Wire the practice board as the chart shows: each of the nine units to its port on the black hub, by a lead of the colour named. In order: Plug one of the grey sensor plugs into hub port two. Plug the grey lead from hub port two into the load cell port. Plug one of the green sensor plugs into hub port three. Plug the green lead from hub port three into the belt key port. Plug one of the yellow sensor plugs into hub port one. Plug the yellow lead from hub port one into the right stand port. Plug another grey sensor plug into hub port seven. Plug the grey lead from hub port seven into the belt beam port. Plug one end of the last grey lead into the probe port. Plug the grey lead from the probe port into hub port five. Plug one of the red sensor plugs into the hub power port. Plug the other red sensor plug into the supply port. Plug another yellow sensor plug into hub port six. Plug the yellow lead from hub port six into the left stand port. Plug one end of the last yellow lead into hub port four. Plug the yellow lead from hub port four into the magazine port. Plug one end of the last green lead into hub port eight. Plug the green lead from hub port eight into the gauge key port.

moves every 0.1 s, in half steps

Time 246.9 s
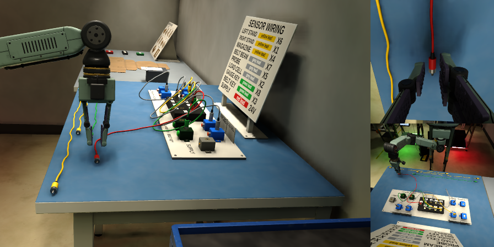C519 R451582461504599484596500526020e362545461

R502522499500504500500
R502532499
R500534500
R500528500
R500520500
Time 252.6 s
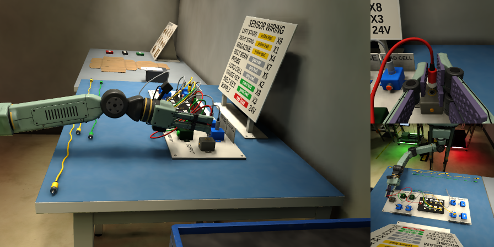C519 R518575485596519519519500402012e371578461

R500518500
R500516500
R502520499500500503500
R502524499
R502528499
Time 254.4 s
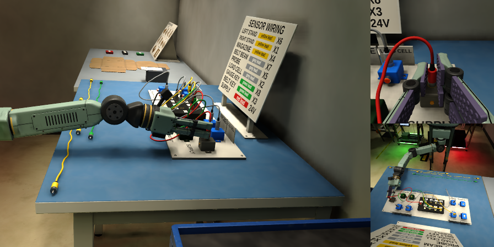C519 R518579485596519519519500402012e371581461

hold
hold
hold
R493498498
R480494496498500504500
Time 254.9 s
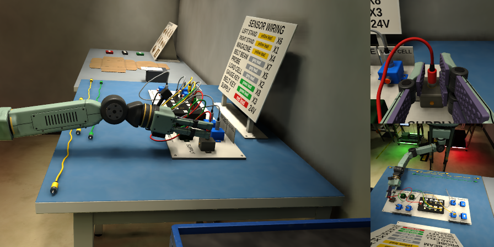C519 R518578485596519519519500402020e370580461

R465488490498496513500
R451480486494490524500
R440468486490486535500
R430454486488482545500
R424446486486478549500
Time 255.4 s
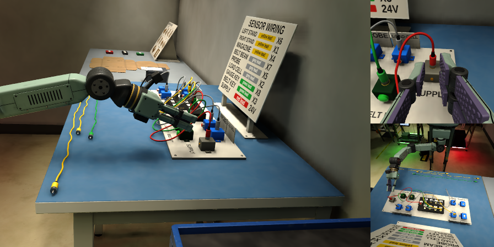C519 R504571482587543525528500404020e364568457

R421442489482478550500
R421452500480476547500
R414462511480474547500
R415482518478474545500
R412490523476470542500
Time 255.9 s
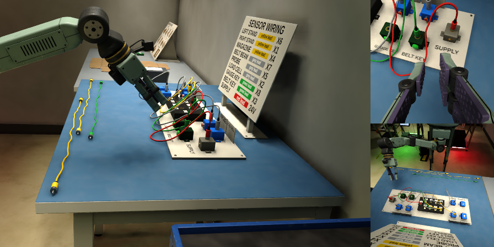C519 R482560482555578530548500412020e365548462

R413498528476466539500
R413504530475464535500
R415510533475460529500
R414512535475456527500
R414514535476456524500
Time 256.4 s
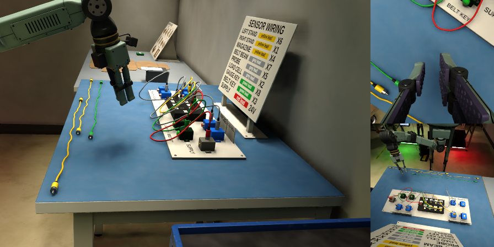C519 R459562491521595522575499433020e364539465

R412518536476452521500
R415520536477452517500
R415522536478452514500
R418530534477452510500
R420542532475450508500
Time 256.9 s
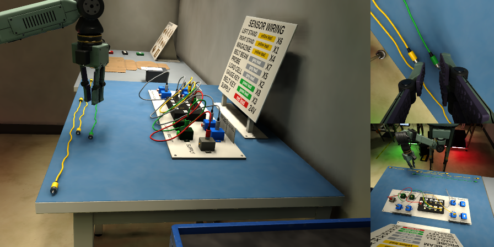C519 R437567500503600505596499471020e358537463

R437552528477448507500
R463558519478448505500
R485554507481456503500
R495542504484464500500
R500524503489476499500
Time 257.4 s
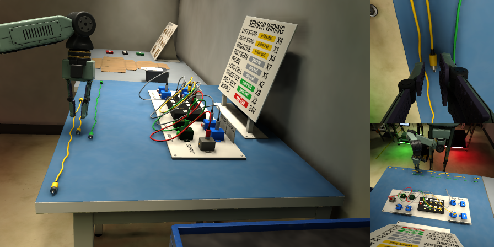C519 R428581504502599486599500513020e356540460

R500510503494488500500
hold
hold
hold
R502514499
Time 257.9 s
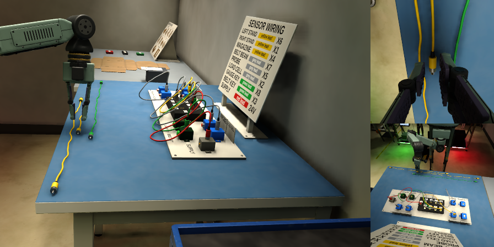C519 R428582505503599483598500519020e356540460

R502528499
R500536500
R498532501
R500524500
R500516500
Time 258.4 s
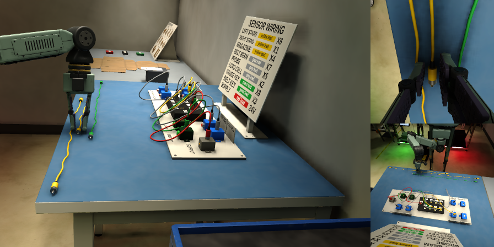C519 R428590505503599483598500518020e356543459

hold
hold
hold
hold
R500500500501502502480
hold
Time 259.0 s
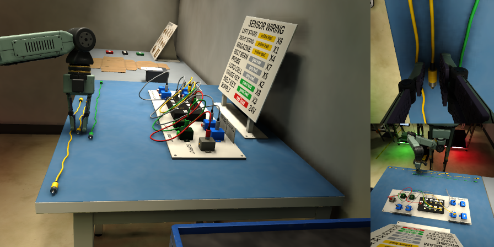C519 R428591505502599484598501518020e357544459

R500500500500500500500
hold
hold
hold
hold
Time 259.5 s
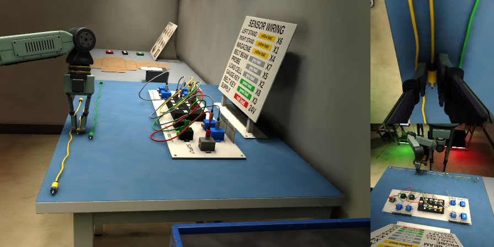C519 R428591505503599483598500518012e357544459

hold
hold
hold
R500498500
R500484500502502499500
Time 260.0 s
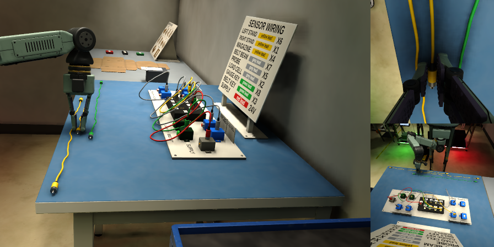C519 R428590505503599484598500518011e357544459

R501466502503506500500
R505446503508516501500
R512432511515528503500
R529430531520538501500
R544430552524544500500
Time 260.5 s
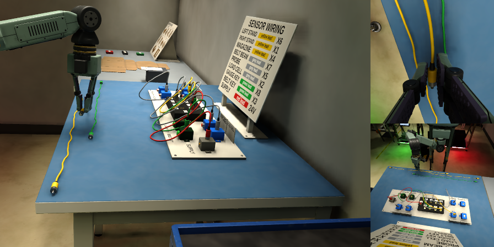C519 R432574509499600496600500495011e359539462

R556438568526546496500
R560448573526548493500
R562456576525548492500
R562460578525546489500
R561462577525544486500e537510524
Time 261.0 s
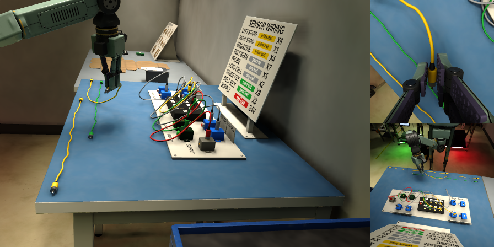C519 R448561529509598518588501453011e370534473

R561464577527544482500e534520518
R562468578527544479500e534526515
R561470580526542478500e529520515
R562472581526540472500e527522513
R563476583526538469500e526528512
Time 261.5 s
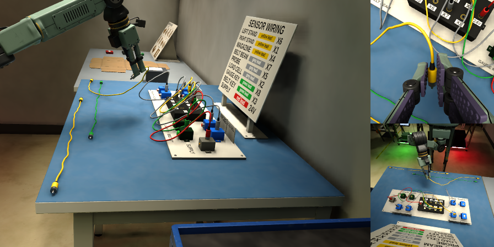C519 R465553550537588531564500423011e380539478

R566480583527534464500e519520510
R568484582524532461500e515510511
R569496577523530459500
R571512573523528456500
R569540562520524453500
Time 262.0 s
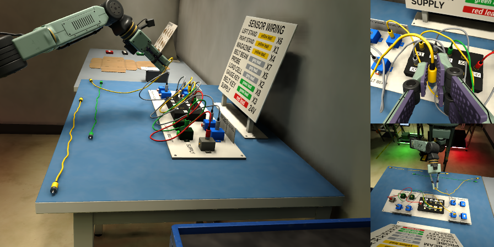C519 R484552570573561532540500408011e385542483

R565564547519524452500e525552505
R553576531516522452500
R537570518513520454500e525576502
R522556513512518458500e524574506
R513540510508514467500e521568509
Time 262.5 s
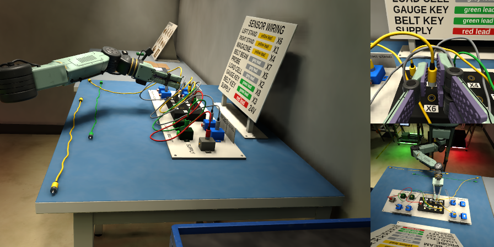C519 R495569577595524521521501402011e392558485

R507522505504508480500
hold
hold
hold
hold
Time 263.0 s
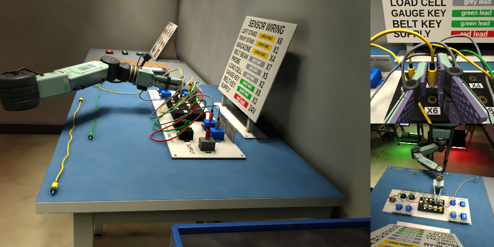C519 R496570577596518519519500402011e394564486

hold
R498512501499500498500
R497522500497500500500
R500526500497500500500
R500524500
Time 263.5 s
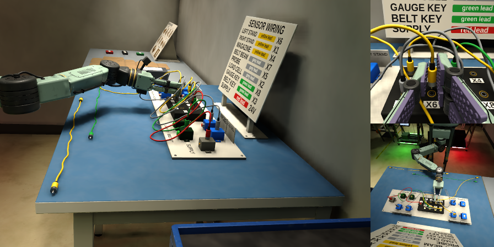C519 R496574577597518519519499402011e394566486

R500522500
R500518500
R500516500
R500520500e500500500
R500524503e497468500
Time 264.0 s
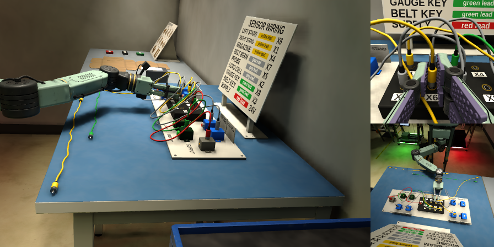C519 R495578577597517519519499402011e394569486

R500526500e495442504
R502526499e497454505
Re500478506
hold
hold
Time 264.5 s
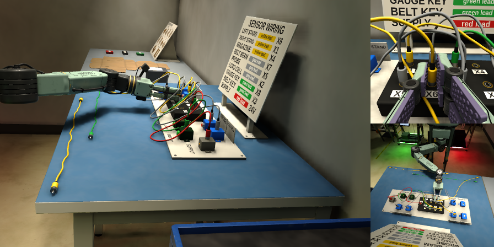C519 R495579577597516519519499402011e394560486

R503506500
R501498502
R501496502
hold
hold
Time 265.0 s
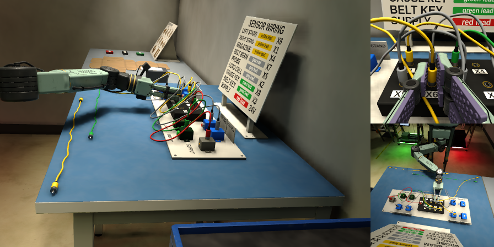C519 R496579577596519518519499402011e394559486

R500496500502500499510
R500496500502500499508
hold
hold
R490500498498500501500
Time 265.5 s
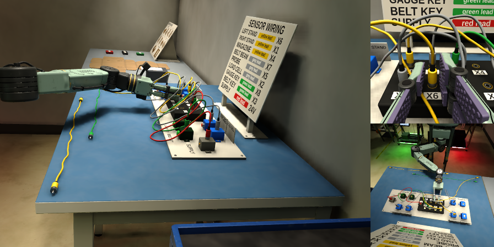C519 R495578577597518519519499402020e394559486

R475494495500502503500
R455484491499508508500
R438474490497514515500e484444500
R423458487497520524500e481422509
R409440486498526531500e483428514
